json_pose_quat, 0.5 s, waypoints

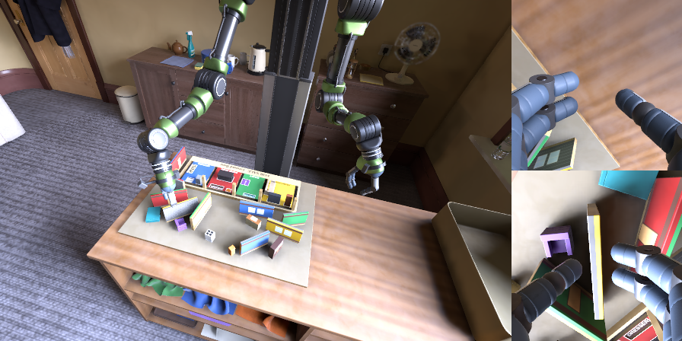R 672 -260 131, -4 -4 -100, -67 -74 6, 24, tips 0 -21 146, 12 20 146, -12 20 147. L 436 395 205, 0 0 -100, 56 83 0, 30, tips 0 24 145, 12 -23 147, -12 -23 147. Base. Camera 1146 147 825, -72 -15 -68, -28 96 8
{"right": {"position": [0.672, -0.260, 0.131], "rotation": [0.026, 0.932, -0.360, -0.014], "gripper": 0.024, "thumb": [0.000, -0.021, 0.146], "index": [0.012, 0.020, 0.146], "middle": [-0.012, 0.020, 0.147]}, "left": {"position": [0.436, 0.395, 0.205], "rotation": [0.002, -0.292, -0.956, 0.001], "gripper": 0.030, "thumb": [0.000, 0.024, 0.145], "index": [0.012, -0.023, 0.147], "middle": [-0.012, -0.023, 0.147]}, "base": [0.000, 0.000, 0.000]}

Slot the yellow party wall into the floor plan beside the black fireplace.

{"right": {"position": [0.675, -0.264, 0.088], "rotation": [0.027, 0.925, -0.378, -0.012], "middle": [-0.012, 0.019, 0.147]}, "left": {"position": [0.435, 0.395, 0.205], "thumb": [0.000, 0.024, 0.146]}}
